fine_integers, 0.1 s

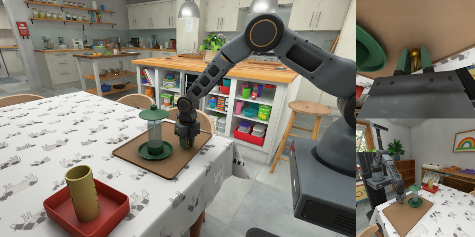R 563 -31 23, 1 0 -100, -54 -84 -1, 25. Camera 290 600 444, 41 -82 -40, -89 -45 1
56305,-3146,2274,-30121,8780,-76,2478

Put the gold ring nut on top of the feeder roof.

56310,-3136,2768,-30119,8779,-78,0
